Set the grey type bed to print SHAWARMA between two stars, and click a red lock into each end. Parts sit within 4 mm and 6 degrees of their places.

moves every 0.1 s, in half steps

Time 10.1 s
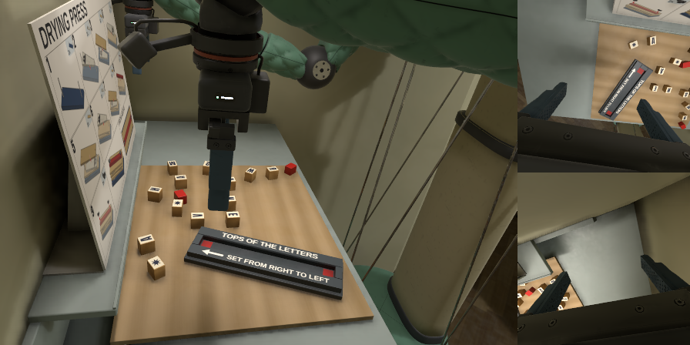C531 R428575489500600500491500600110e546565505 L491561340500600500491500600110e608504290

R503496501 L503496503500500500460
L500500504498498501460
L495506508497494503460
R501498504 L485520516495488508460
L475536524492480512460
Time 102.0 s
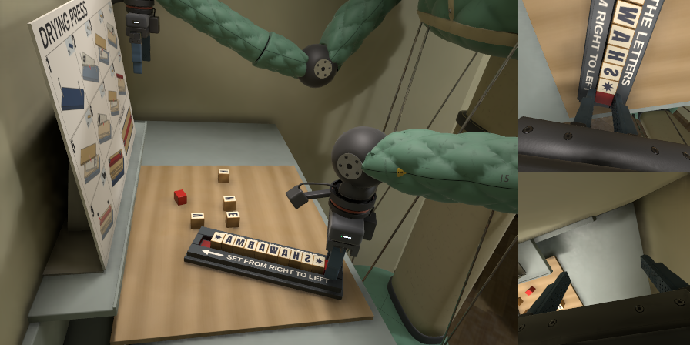C531 R429574489500600500491500600110e545565505 L541617362500600499522501598026e636517294

hold
R500498500 L498500501
hold
L498500501
L498500501498500501500
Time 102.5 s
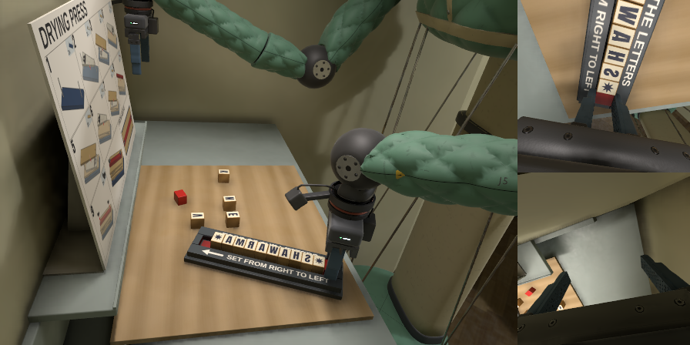C531 R428575489500600500491500600110e545565505 L541617362501600499522500598025e636517294

hold
R501500504 L500498500
hold
L502496499
L502494499
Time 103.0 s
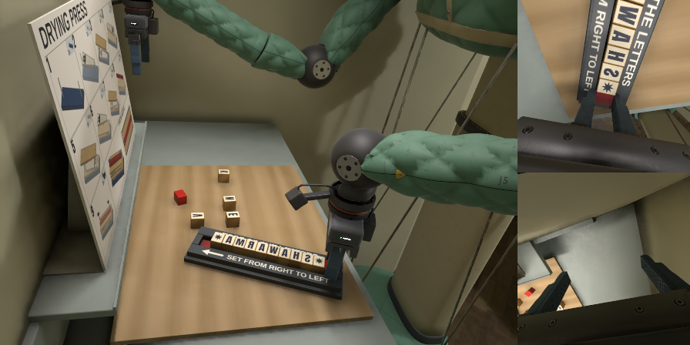C531 R428575489500600500491500600110e545565505 L541617362501600499522500598025e637517294

L502490499
L502488499
hold
hold
L502492499498500501516
L502494499
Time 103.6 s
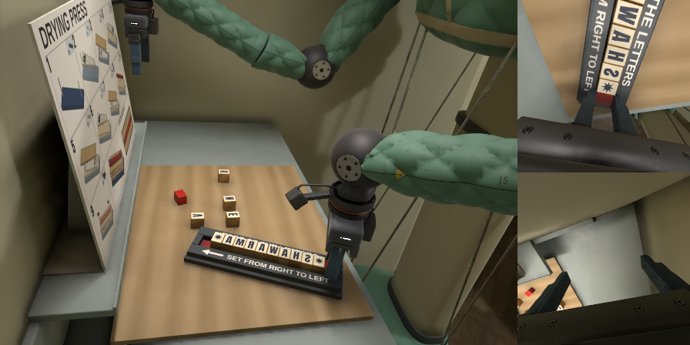C531 R428575489500600500491500600110e546565505 L541617362500600499522500598025e637517293

hold
R503498501
L501488502
L501474504
L496464506500498500500
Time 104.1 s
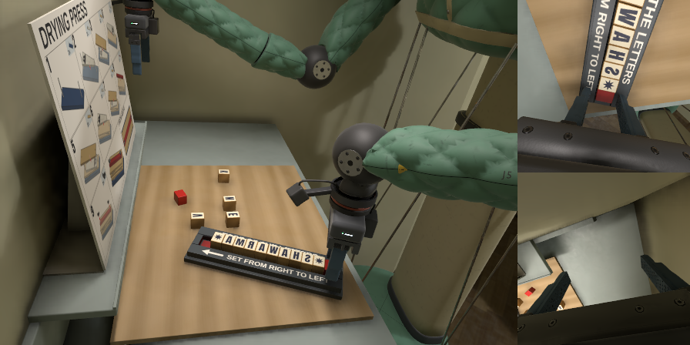C531 R429575489500600500491500600110e546565505 L541614362500600499522501598041e637515293

L486462514500496500500
L467470525500490500500
L444480540500482500500
L422488555500476500500
L408492562500472500500
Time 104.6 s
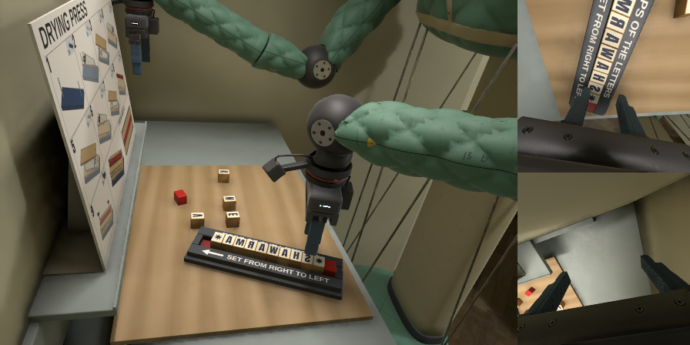C531 R429575489500600500491500600110e546565505 L529607370501600499509501600041e629527299

L400494569500470500500
L398494570498468501500
L398496570499468503500
L398498570501468502500
L402502569501468502500
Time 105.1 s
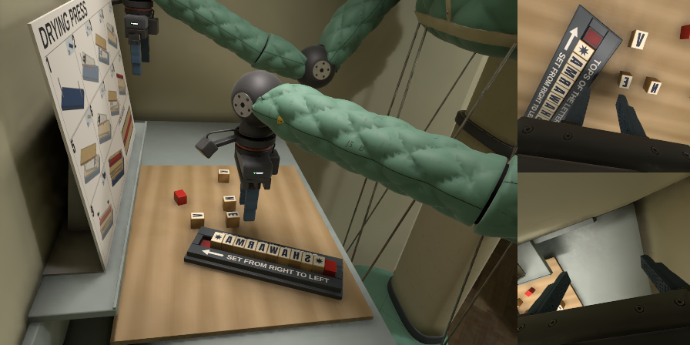C531 R428575489500600500491500600110e546565505 L500607388501600500479500598041e607551321

L402504569499470503500
L403506566498470501500
L408506562500472500500
L418506556501476502500
L438506545499480503500
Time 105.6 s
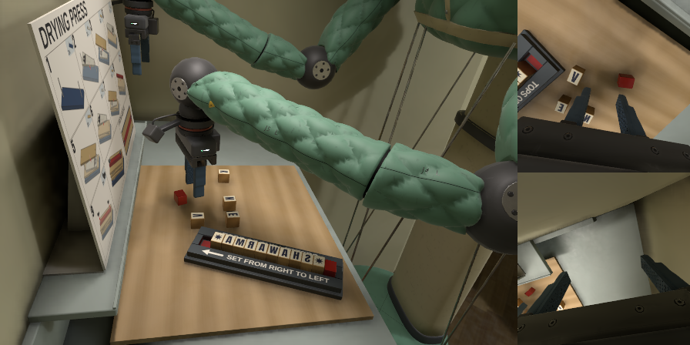C531 R428575489500600500491500600110e546565505 L474610405501600500454501589041e584562344

L460506530499486503500
L477504519501492502500
L492500507
hold
hold
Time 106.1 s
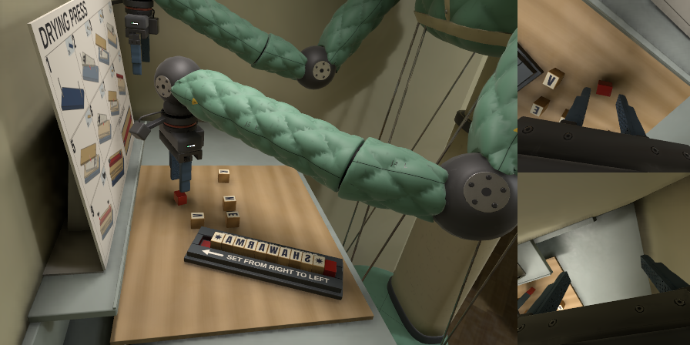C531 R429575489500600500491500600110e546565504 L468611410500600500448500585041e579564351

hold
L501510502
L501522502
L501528504
L503526501
